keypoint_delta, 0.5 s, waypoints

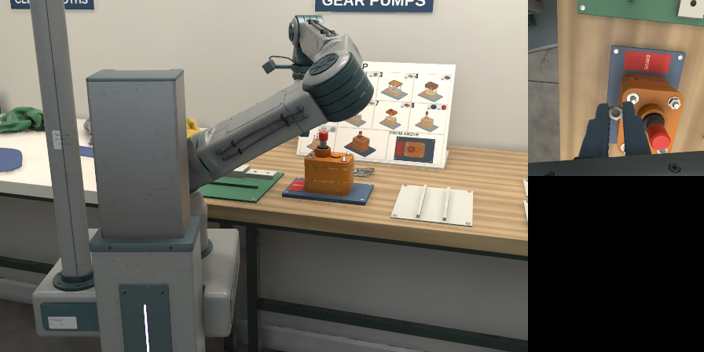R 91 333 1367, -2 100 0, 14 1 99, 12. Camera 492, 0 31 95, 100 1 0

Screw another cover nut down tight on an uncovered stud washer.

R587528492510500512496500488
